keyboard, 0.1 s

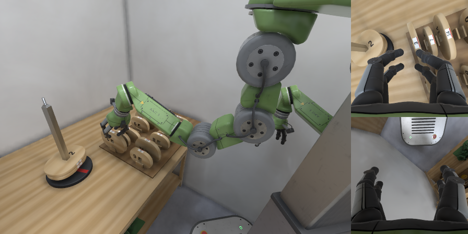R 510 506 641, 0 100 0, -98 0 -19, 126, tips 18 -74 147, 18 74 147, -18 74 147, -18 -74 147. L -249 475 598, -40 88 25, 76 17 63, 25, tips 18 20 147, 18 -20 147, -18 -20 146, -18 20 146. Base. Camera 637, 4 53 85, 100 -8 0

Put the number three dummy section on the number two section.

L> d3 f2 w5 i1 q4 l3
